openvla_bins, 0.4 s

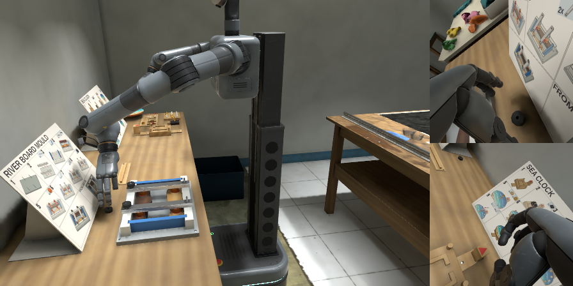R -387 -266 1752, 2 94 35, -75 25 -62, 11, tips 17 27 108, 26 65 109, 6 44 75, -13 40 66. L -362 168 1025, -1 93 36, -26 -35 90, 96, tips 17 12 122, 29 -106 124, 6 -101 125, -13 -40 67. Base. Camera 590, -2 -93 -36

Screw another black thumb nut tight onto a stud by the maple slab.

128 128 128 128 128 128 30 128 128 128 128 128 128 128 128 128 128 128 128 127 131 127 127 137 130 217 128 120 130 127 140 130 128 137 128 128 128 128 128 128 128
